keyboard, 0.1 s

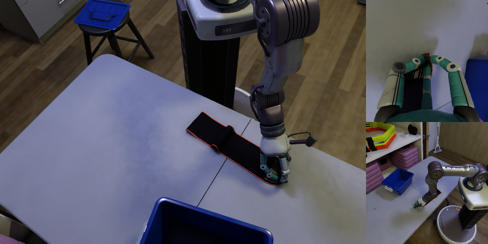R 194 783 304, 18 76 -62, -73 -32 -60, 12, tips 0 -12 123, 12 7 124, -11 6 123. Camera 799, -7 85 53, 100 8 0

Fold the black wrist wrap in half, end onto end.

> a1 f1 x8 thumb 0 2 0 index -2 -1 0
